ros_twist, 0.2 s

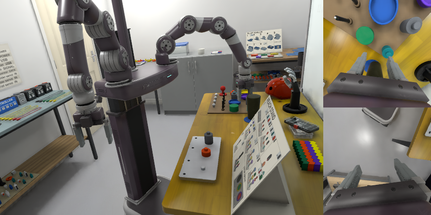R 174 -443 982, 0 -1 -100, 78 62 0, 94. L 403 476 841, 0 -1 -100, 71 71 0, 58. Base. Camera 837 -824 1364, -61 70 -37, 79 60 -13

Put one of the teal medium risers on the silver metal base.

right_twist: {linear: {x: 0.002, y: 0.001, z: 0.000}, angular: {x: 0.00, y: 0.00, z: 0.00}}
right_gripper: {position: 0.094}
left_twist: {linear: {x: 0.081, y: 0.108, z: -0.023}, angular: {x: -0.01, y: 0.01, z: -0.26}}
left_gripper: {position: 0.058}
cmd_vel: {linear: {x: 0.000, y: 0.000}, angular: {z: 0.00}}
